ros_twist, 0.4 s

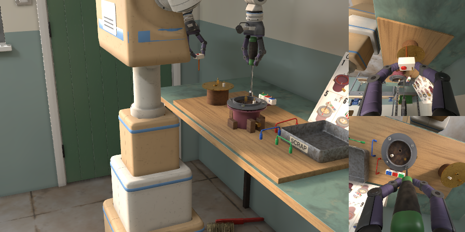R 391 -74 249, 0 0 -100, -22 98 0, 18, tips 0 -17 146, 0 18 146. L 331 270 218, 13 -47 -88, 97 26 0, 31, tips 0 24 146, 0 -23 146. Base. Camera -451 -1400 591, 35 87 -34, 93 -37 -1

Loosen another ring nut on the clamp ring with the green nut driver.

right_twist: {linear: {x: -0.001, y: -0.002, z: 0.000}, angular: {x: -0.02, y: 0.02, z: 2.17}}
right_gripper: {position: 0.004}
right_thumb: {thumb_x: 0.000, thumb_y: 0.000, thumb_z: 0.000}
right_index: {index_x: 0.000, index_y: 0.000, index_z: 0.000}
left_twist: {linear: {x: -0.001, y: 0.000, z: 0.000}, angular: {x: 0.00, y: 0.00, z: 0.00}}
left_gripper: {position: 0.016}
left_thumb: {thumb_x: 0.000, thumb_y: 0.000, thumb_z: 0.000}
left_index: {index_x: 0.000, index_y: 0.000, index_z: 0.000}
cmd_vel: {linear: {x: 0.000, y: 0.000}, angular: {z: 0.000}}
